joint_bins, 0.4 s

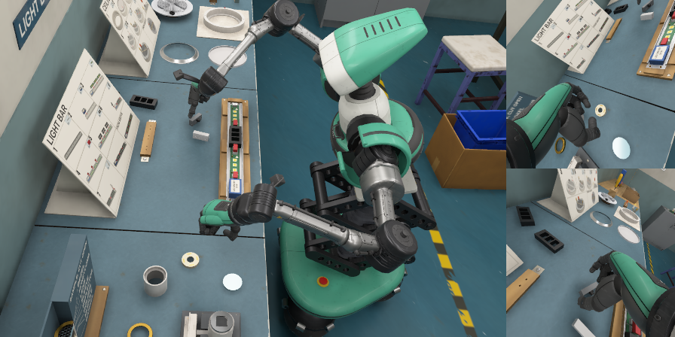R joints 142 16 -123 86 -88 95 -30, 628 -127 851, 24 1 -97, 8 -100 1, 37, tips 15 10 125, 15 82 126, 6 44 74, -10 40 66, -21 39 59. L joints 129 89 -87 95 109 -79 -27, 523 443 921, -1 0 -100, -83 56 1, 11, tips 17 -29 106, 18 -65 108, 7 -44 74, -10 -40 66, -21 -39 59. Torso joints 92. Base. Camera 569 1168 1852, -10 -71 -69, -99 2 12

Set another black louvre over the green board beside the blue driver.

98 116 125 53 98 114 121 92 128 128 127 128 127 128 128 128 128 128 128 127 128 128 128 128 128 128 128 128 128 128 27 128 128 128 128 128 128 128 128 128 128 128 128 128 128 128 128 128 128 128
